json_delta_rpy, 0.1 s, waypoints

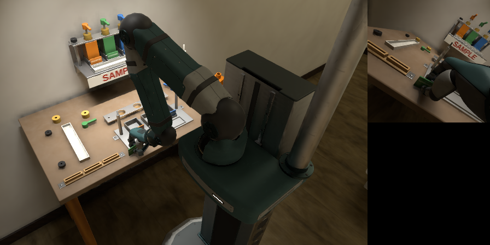R 154 -368 861, 19 -23 -95, -1 -97 23, 4, tips 16 33 122, 21 49 123, 5 56 123. Base. Camera 480 366 1720, -46 -58 -67, -79 61 2

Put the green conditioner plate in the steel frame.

{"arm": {"position": {"x": 1.2, "y": 1.6, "z": 2.0}, "rotation": {"roll": 0.7, "pitch": 0.0, "yaw": -0.1}, "grip": 0.00, "thumb": {"thumb_x": 0.4, "thumb_y": 5.6, "thumb_z": -0.8}, "index": {"index_x": -0.2, "index_y": -4.6, "index_z": -0.9}, "middle": {"middle_x": 0.0, "middle_y": -5.1, "middle_z": 0.2}}, "base": {"forward": -0.6, "left": 0.0, "turn_left": 0.0}}
